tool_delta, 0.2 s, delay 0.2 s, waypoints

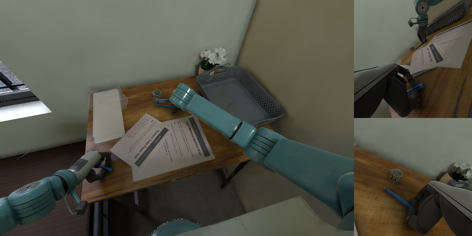R -13 553 467, -18 98 4, 18 0 98, 0, tips 18 36 107, 19 54 108, 6 45 63. L -251 551 192, 15 97 18, -17 21 -96, 0, tips 18 -34 107, 22 -54 108, 7 -45 63. Camera 550, 0 80 60, 100 0 0

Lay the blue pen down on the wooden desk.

R500500500500500500503t500496501i500503500m500500500 L500500500501500500504t501503500i501497500m500500500
